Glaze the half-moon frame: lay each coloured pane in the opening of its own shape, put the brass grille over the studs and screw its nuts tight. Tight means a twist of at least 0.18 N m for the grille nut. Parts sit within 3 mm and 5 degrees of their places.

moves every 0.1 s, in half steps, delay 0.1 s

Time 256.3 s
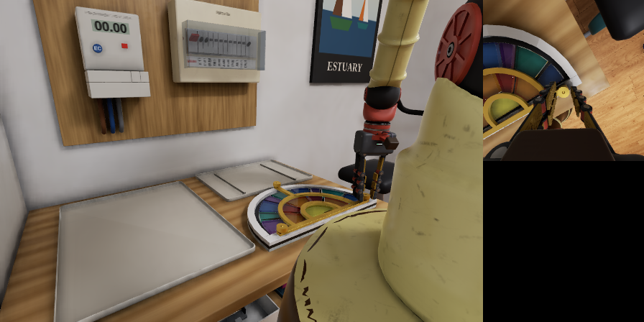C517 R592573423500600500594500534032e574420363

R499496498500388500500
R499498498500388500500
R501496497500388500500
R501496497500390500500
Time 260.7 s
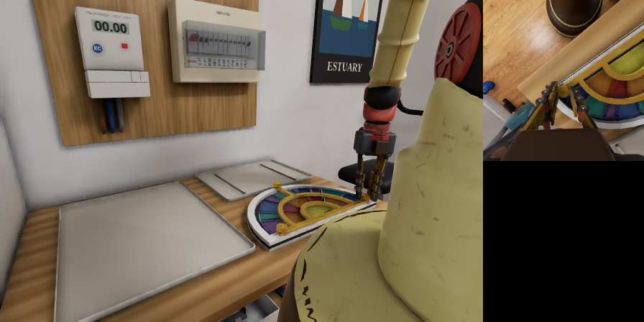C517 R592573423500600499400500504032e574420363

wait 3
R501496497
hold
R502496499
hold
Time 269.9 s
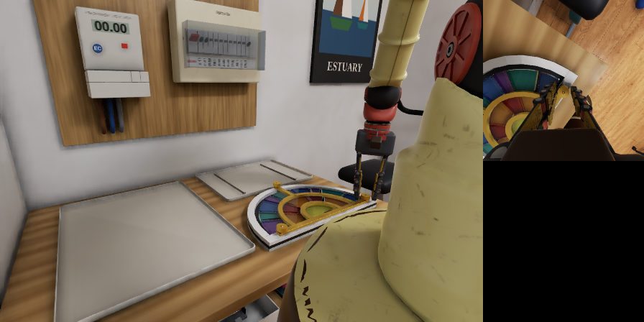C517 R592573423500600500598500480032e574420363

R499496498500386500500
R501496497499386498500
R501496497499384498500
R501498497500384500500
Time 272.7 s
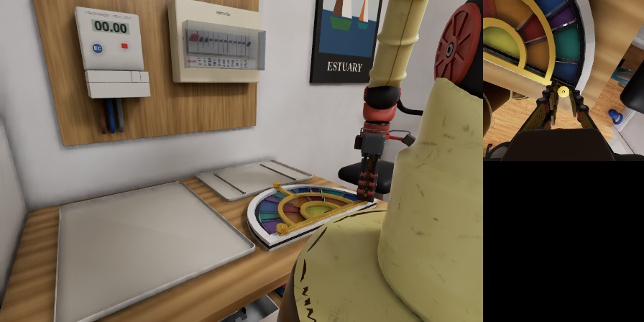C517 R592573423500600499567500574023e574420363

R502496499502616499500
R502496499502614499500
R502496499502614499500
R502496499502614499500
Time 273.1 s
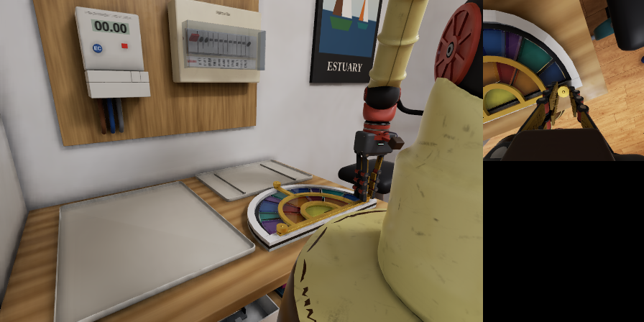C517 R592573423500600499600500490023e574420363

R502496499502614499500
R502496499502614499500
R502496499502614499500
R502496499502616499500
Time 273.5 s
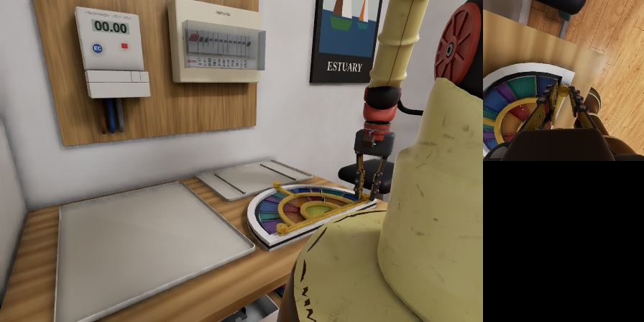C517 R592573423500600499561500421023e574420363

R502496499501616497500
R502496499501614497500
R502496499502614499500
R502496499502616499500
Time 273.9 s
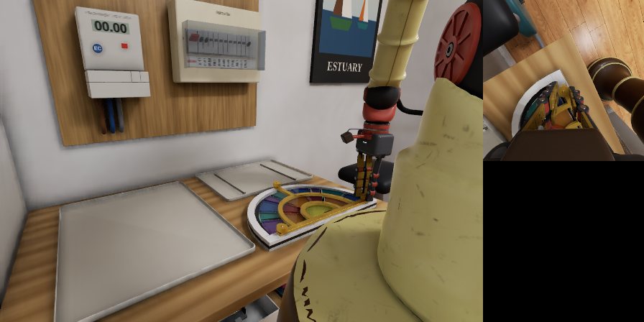C517 R592573423500600500485500401023e574420363

R501496497502618499500
R500496500502618499500
R500496500502618499500
R502496499502610499515
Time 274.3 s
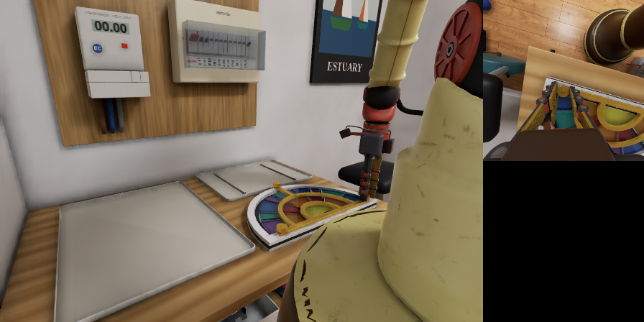C517 R592573424500600499417500445024e574420364

R503496496502572499508
hold
hold
hold
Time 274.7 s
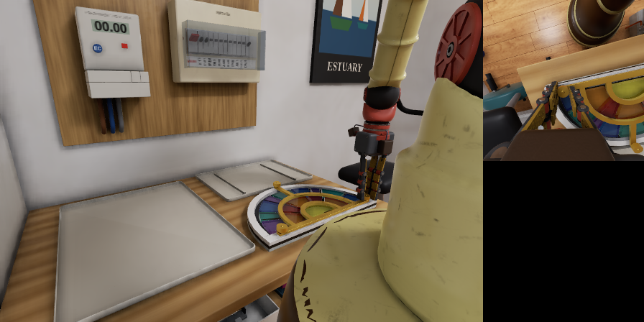C517 R592573424500600500407500464029e574420363

hold
hold
hold
hold
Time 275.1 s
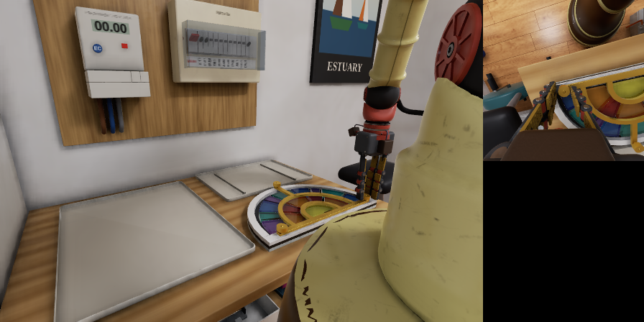C517 R592573424501600500407500464032e574420363

R501496497500462500500
R501496497500422500500
R501498497500404500500
R500498496500404500468
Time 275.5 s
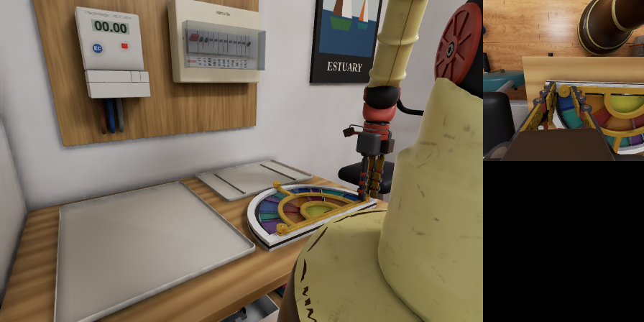C517 R592573424501600500431500428032e574420363

R500496496500404500500
R501496497500410500500
R501496497500442500500
hold
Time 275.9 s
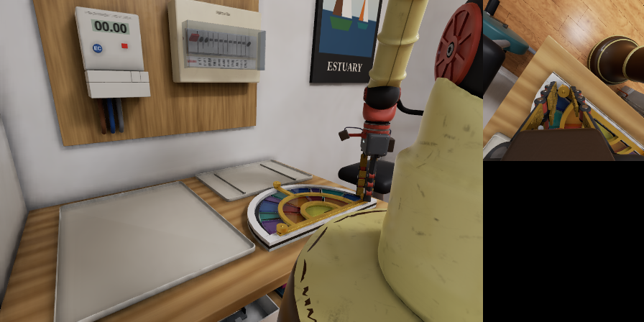C517 R592573423501600500483500401024e574420363

R500496500500496500500
hold
hold
hold
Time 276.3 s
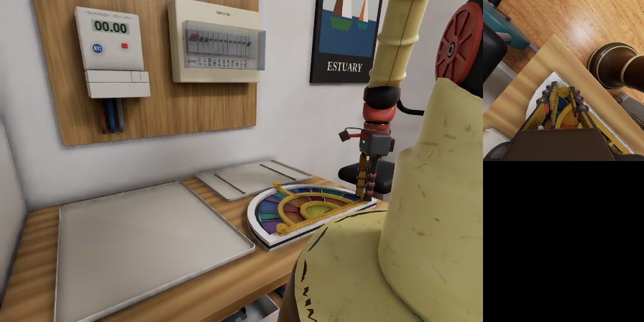C517 R592573423501600500485500401023e574420363

R499496498501544502500
R499496498501588502500
R500496500500610500500
R500496500502606499514
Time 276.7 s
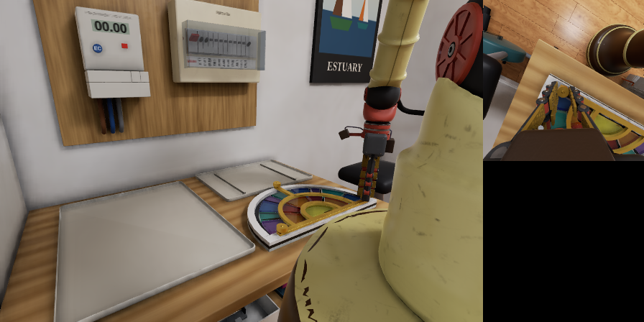C517 R592573423500600499441499419024e574420364

R502496499502568499508
R503496496502528499500
R503496496
hold
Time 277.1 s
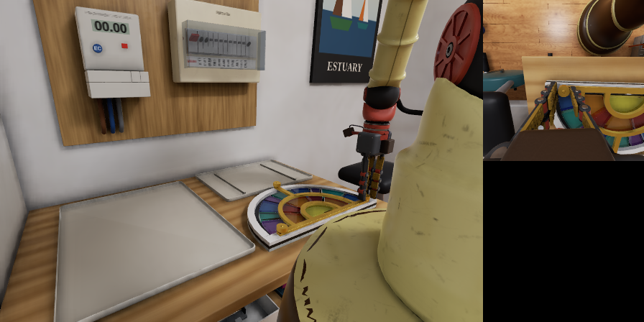C517 R592573423501600500419500441032e574420363

hold
hold
hold
R500474496
R499448489500500500520
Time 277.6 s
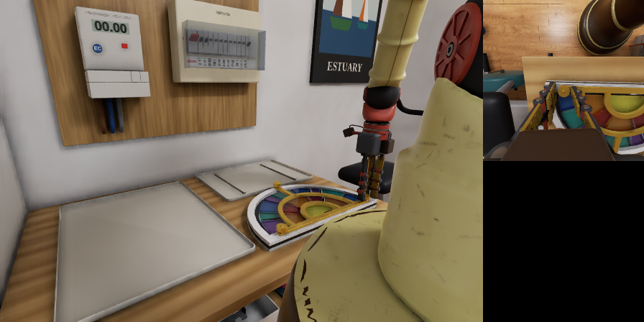C517 R592571423501600500419500441032e574419363

R493424474
R486416453
R482412446
R482416446
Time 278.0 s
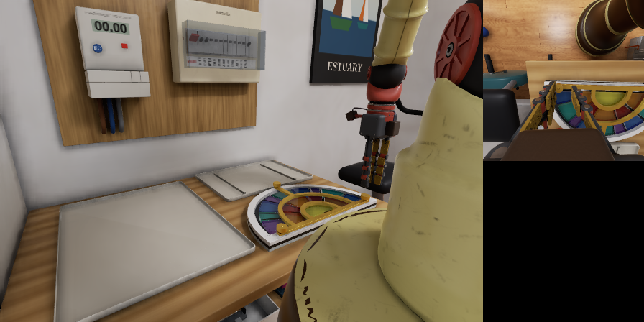C517 R590554415501600500419501441043e569407350

R485434456
R491454466
R495476482
R499490494
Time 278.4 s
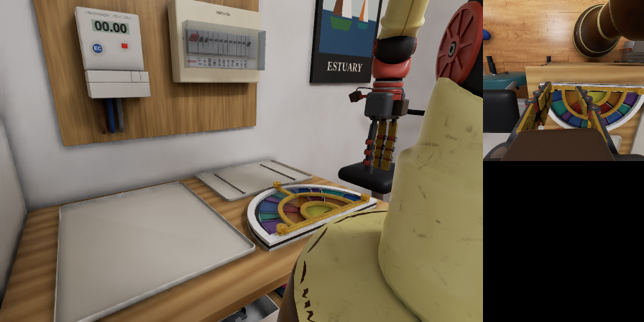C517 R588546409501600500419501441052e566400340

hold
hold
hold
hold
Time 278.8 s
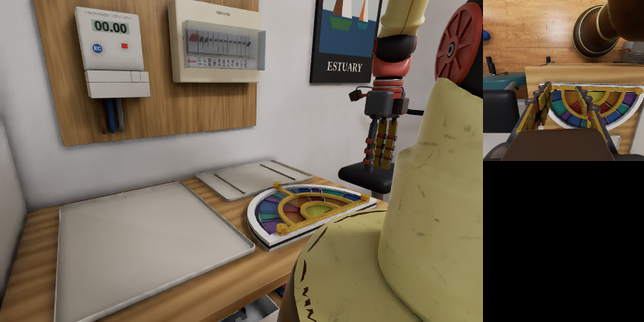C517 R588546409501600500419500441052e566400340

hold
hold
hold
hold
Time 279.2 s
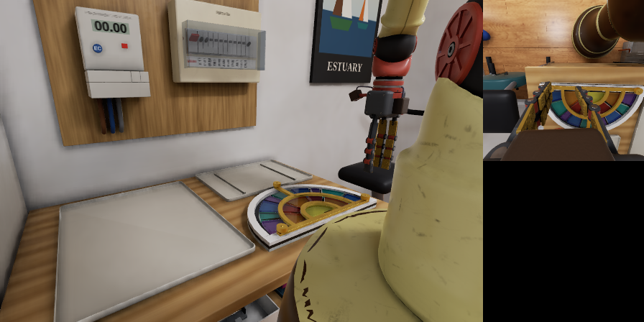C517 R588546409501600499419500441052e566400340

hold
hold
hold
hold
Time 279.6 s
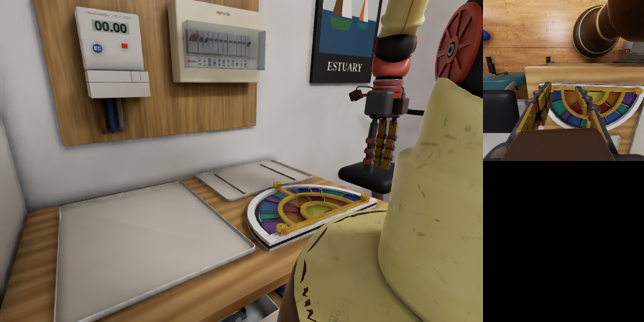C517 R588546409501600499419500441052e566400340

done
